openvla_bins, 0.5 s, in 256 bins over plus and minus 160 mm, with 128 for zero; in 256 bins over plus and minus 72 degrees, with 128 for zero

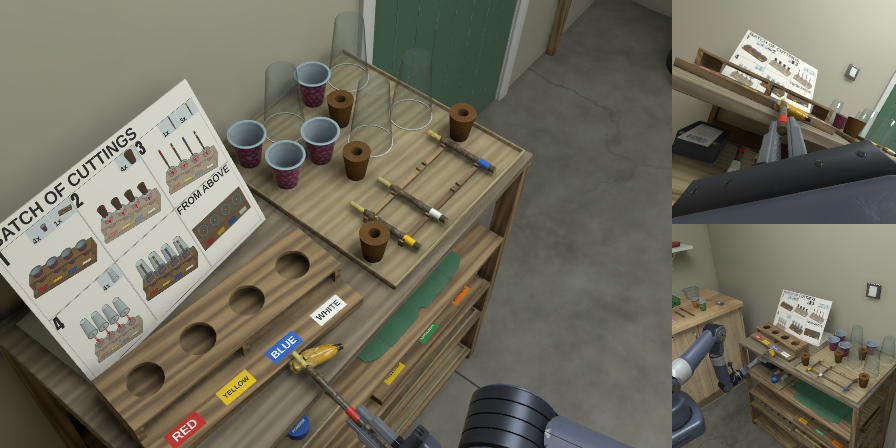R 36 300 1207, -71 -66 22, 62 -75 -24, 12. Base. Camera 1139, 1 -61 -79

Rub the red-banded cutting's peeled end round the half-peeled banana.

128 129 129 57 62 150 0 128 128 128
